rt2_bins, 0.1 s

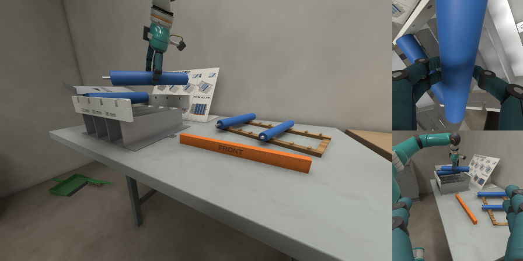R 329 -207 1064, 26 96 -7, 97 -26 4, 126, tips 0 -75 146, 12 74 147, -12 74 147. L 481 443 956, 9 47 -88, -47 -76 -46, 37, tips 0 26 144, 12 -27 146, -12 -27 146. Base. Head 34 17. Camera 168 53 917, 79 54 -30, 56 -83 0

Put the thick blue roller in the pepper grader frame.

0 128 128 128 128 128 128 0 128 128 128 128 128 128 128 128 128 124 144 128 128 127 151 211 128 128 128 128 128 128 128 128 128 128 128 128 128 128
